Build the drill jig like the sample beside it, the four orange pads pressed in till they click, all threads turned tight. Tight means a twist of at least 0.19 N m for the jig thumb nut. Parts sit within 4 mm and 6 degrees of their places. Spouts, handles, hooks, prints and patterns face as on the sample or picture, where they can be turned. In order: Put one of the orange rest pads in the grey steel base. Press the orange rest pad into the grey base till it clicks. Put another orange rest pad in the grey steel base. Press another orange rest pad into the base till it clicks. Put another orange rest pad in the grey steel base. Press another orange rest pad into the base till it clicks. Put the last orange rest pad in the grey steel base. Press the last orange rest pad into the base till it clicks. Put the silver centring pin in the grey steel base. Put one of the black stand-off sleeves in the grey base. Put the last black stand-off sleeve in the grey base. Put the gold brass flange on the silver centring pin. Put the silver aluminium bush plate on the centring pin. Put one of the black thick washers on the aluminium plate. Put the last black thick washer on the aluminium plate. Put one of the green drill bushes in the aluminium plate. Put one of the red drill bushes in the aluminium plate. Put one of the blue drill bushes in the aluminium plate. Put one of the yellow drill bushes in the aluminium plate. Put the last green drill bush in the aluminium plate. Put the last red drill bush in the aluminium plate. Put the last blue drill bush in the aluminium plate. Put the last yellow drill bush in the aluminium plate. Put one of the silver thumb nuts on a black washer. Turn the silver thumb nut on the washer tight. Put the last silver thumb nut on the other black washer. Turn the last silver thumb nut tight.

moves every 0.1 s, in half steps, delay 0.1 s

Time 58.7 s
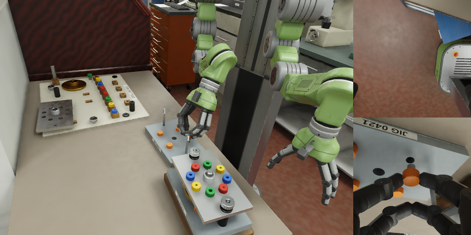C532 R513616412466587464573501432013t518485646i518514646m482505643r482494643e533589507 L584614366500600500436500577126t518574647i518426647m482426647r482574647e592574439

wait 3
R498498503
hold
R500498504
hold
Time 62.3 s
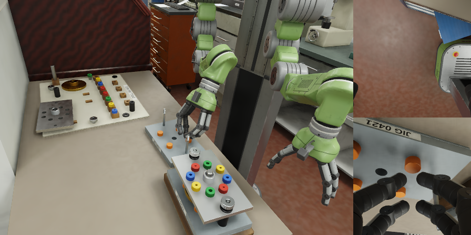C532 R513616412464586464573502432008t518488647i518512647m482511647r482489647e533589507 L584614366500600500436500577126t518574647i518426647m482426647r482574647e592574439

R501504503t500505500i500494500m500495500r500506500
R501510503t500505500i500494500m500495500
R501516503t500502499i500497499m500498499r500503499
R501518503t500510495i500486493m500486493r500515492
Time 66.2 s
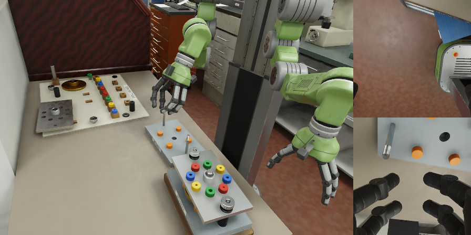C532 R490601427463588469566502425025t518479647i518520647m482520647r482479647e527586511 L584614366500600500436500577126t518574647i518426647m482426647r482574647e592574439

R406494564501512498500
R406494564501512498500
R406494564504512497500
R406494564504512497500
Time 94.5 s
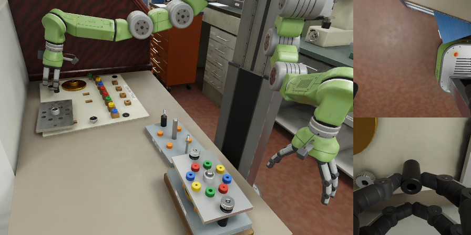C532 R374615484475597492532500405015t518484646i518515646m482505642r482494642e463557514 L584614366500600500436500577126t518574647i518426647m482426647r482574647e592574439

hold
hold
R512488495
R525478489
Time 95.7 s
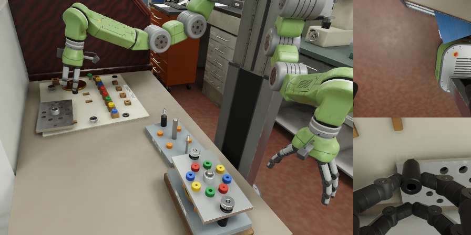C532 R401607467475596492533500406015t518484646i518515646m482505642r482494642e482569509 L584614366500600500436500577126t518574647i518426647m482426647r482574647e592574439

R599486439
R599486439
R599486439500498500500i499475489
R599486439i499475489
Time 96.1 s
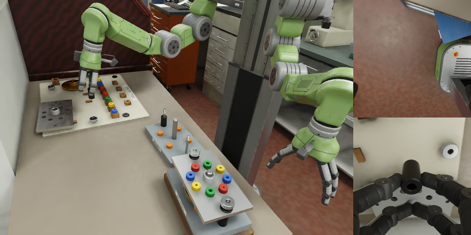C532 R423604453476597491534500406015t518484646i518515646m482505642r482494642e493572505 L584614366500600500436500577126t518574647i518426647m482426647r482574647e592574439

R598488440i499475489
R598486440t500518492i498475488
R598486440501498498500i498475488
R597486442i498475488
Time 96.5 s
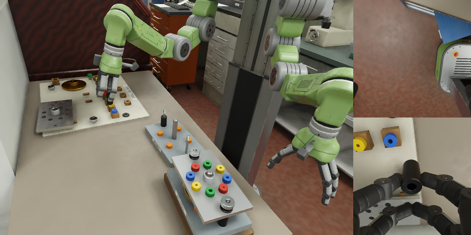C532 R443601440475596491535500406015t518484646i518515647m482505642r482494642e502573500 L584614366500600500436500577126t518574647i518426647m482426647r482574647e592574439

R595486441i498475488
R598486440i498475488
R597486442499498497500i498475488
R597486442i498475488
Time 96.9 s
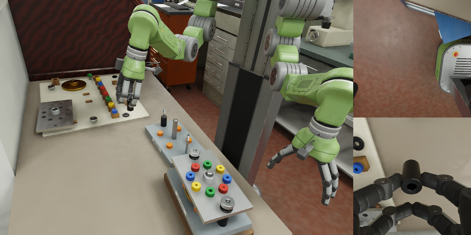C532 R463599427476597492535501406015t518484646i518516647m482505642r482494642e510572494 L584614366500600500436500577126t518574647i518426647m482426647r482574647e592574439

R595484441i498475488
R597484442i498475488
R597484442498498499500i498475488
R597488442i498475488
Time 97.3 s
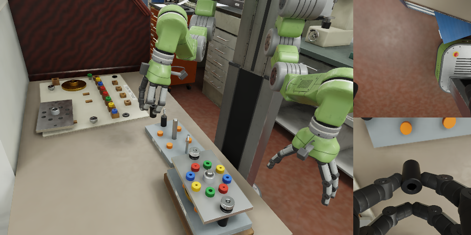C532 R483596414476597492536501407015t518484646i518515647m482505642r482494642e517568487 L584614366500600500436500577126t518574647i518426647m482426647r482574647e592574439

R593490445i498475488
R587494448i498475488
R568500460t501518492i498475488
R547508474i497475488
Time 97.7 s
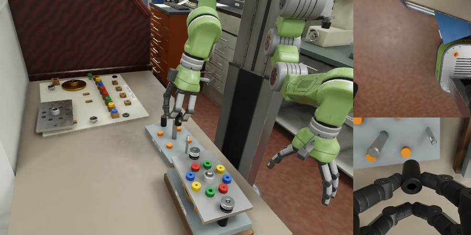C532 R503595402476597491537501407015t518484646i518516647m482505642r482494642e525564478 L584614366500600500436500577126t518574647i518426647m482426647r482574647e592574439

R522514489i497475488
R507516499i497475488
R500510504i497475489
Ri497475489
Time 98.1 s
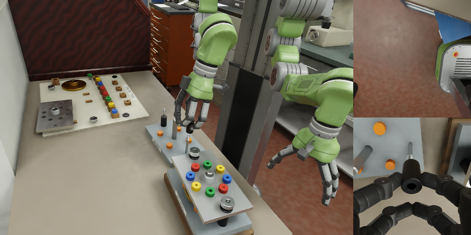C532 R509597398477597491537500407015t519484646i518516647m482505642r482494642e528564476 L584614366500600500436500577126t518574647i518426647m482426647r482574647e592574439

Ri497475488
Ri498474488
Ri498474488
Ri498474488
Ri498474488
R497496505i498474488
Ri498474488
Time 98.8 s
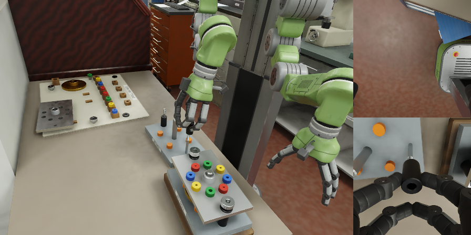C532 R509598398477597491537500407015t519484646i518516647m482505642r482494642e528565476 L584614366500600500436500577126t518574647i518426647m482426647r482574647e592574439

R500498504i498474488
Ri498474488
Ri498474488
R501500503i498474488
R498506503i498474488
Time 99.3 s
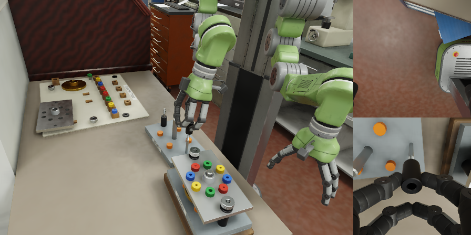C532 R509598398477597491537500407015t519484646i518516647m482505642r482494642e528565476 L584614366500600500436500577126t518574647i518426647m482426647r482574647e592574439

R498508503i498474488
R500510504i498474488
R503508504i498474488
R503510504i498474488
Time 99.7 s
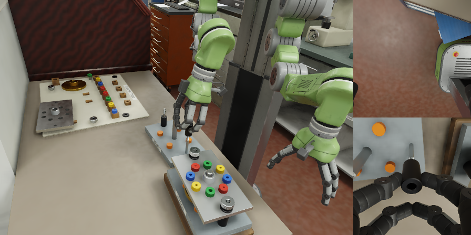C532 R508600398477597491537500407015t519484646i518516647m482505642r482494642e528566476 L584614366500600500436500577126t518574647i518426647m482426647r482574647e592574439

R501506503i498474488
Ri498474488
Ri498474488
Ri498474488
Ri498474488
R500506504i498474488
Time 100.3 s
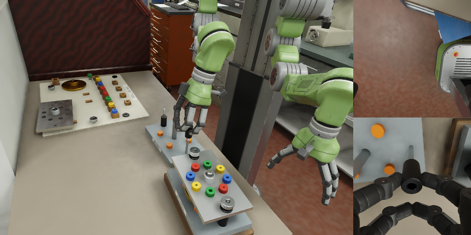C532 R509601398477597491537500407015t519484646i518516647m482505642r482494642e528567477 L584614366500600500436500577126t518574647i518426647m482426647r482574647e592574439

R500520504i498474488
R500536504i498474488
R501544503i499474488
R501548503i499474488
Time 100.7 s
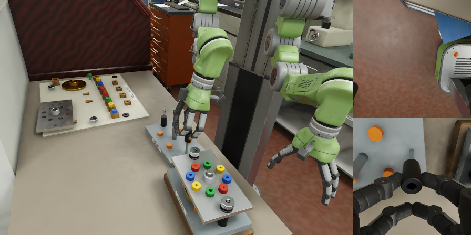C532 R508607398477597491537500407015t519484646i518516647m482505642r482494642e528569478 L584614366500600500436500577126t518574647i518426647m482426647r482574647e592574439

R501548503i499474488
R501540503i499474488
R501528503500498500500i499474488
R501514503i499474488
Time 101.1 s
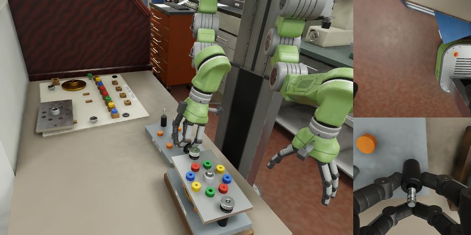C532 R508616398477597491537500407015t519484646i518516647m482505642r482494642e528573479 L584614366500600500436500577126t518574647i518426647m482426647r482574647e592574439

hold
hold
hold
Rt499513495i499480492m500490496r500510496
R501496503t500505499i500493498m500497499r500504499
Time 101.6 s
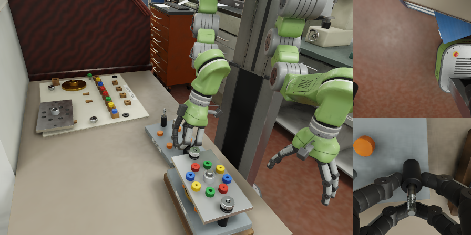C532 R509618398477597491537500407015t519484646i518516647m482505642r482494642e528574479 L584614366500600500436500577126t518574647i518426647m482426647r482574647e592574439

Rt500499500i500501500m500501500r500499500
R500496504i500501500
R500496504t500499499i500502499m500501499r500498499
R501492503t500498500i500502500m500502500r500498500
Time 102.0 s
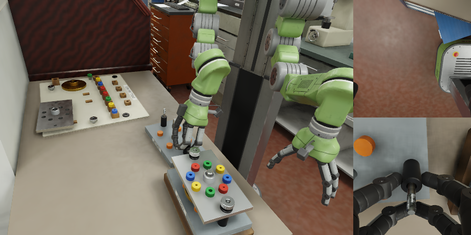C532 R509617398477597491537500407019t519482647i518518647m482507643r482493643e528574479 L584614366500600500436500577126t518574647i518426647m482426647r482574647e592574439

R501478503t500495500i500505500m500507501r500493501
R498458503i500504500m500511503r500490503
R492438509m500511503r500489503
R483424518t499500500m500509503r500492503
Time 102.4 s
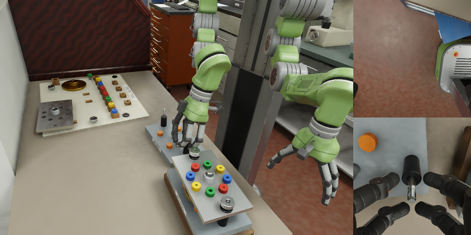C532 R508613398477597491538500407027t519478647i518521647m482512644r482487644e528573479 L584614366500600500436500577126t518574647i518426647m482426647r482574647e592574439

R460432539r500495501
R436450560t499498500i500503500m500506501r500494501
R418474576502502501500t500492500i500508499m500510500r500490500
R411490581t500492500i500508500r500490501
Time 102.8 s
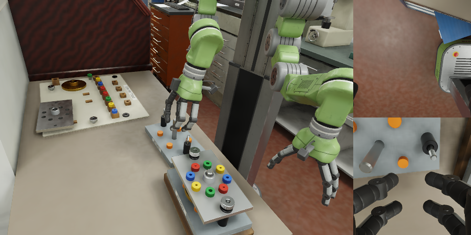C532 R501600405477597490538500407029t518478647i518523647m482521647r482479646e525570482 L584614366500600501436500577126t518574647i518426647m482426647r482574647e592574439

R410502582t500494500m500507500r500493500
R413508582
R411510581500502500500
R411512581
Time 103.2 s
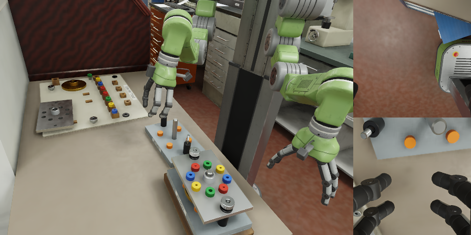C532 R483600421477597490537500407044t518470647i518530647m482530647r482470647e518574493 L584614366500600500436500577126t518574647i518426647m482426647r482574647e592574439

R410510582
R412510583
R413510582
R413510582
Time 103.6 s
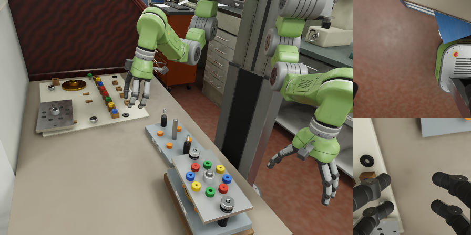C532 R465602437477597490537499407045t518469647i518530647m482530647r482470646e512578503 L584614366500600500436500577126t518574647i518426647m482426647r482574647e592574439

R414510580502502501500
R412508579e472502530
R411510581501502503500e470500529
R413510582e468502528
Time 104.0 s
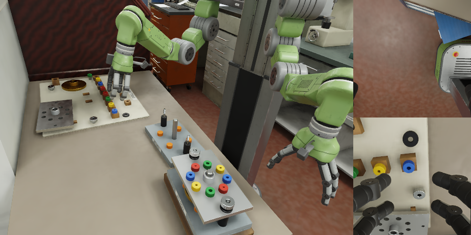C532 R449604451477597491536500407045t518469647i518530647m482530647r482470646e506580510 L584614366500600500436500577126t518574647i518426647m482426647r482574647e592574439

R413510582e467500525
R414508580
R414508580
R414510580
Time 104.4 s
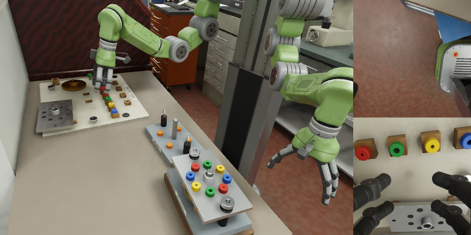C532 R428606470476597491536500407045t518469647i518530647m482530647r482469646e499579515 L584614366500600500436500577126t518574647i518426647m482426647r482574647e592574439

R414510580
R414508580
R414508580
R414508580499502502500
